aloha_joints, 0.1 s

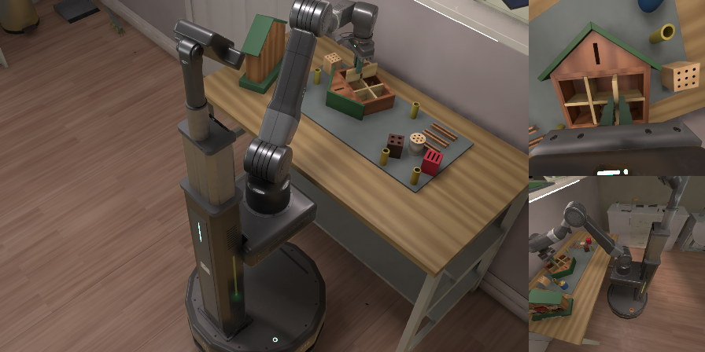R joints -20 44 65 0 71 41, 634 145 118, 0 0 -100, 35 93 0, 7. Torso joints 379. Base. Camera -716 -842 1387, 44 49 -75, 74 -67 0
[-0.357, 0.764, 1.132, -0.001, 1.243, 0.720, 0.06, 0.379, 0.000, 0.000, 0.000]

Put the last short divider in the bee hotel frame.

[-0.355, 0.770, 1.135, 0.000, 1.236, 0.719, 0.00, 0.379, 0.000, 0.000, 0.000]
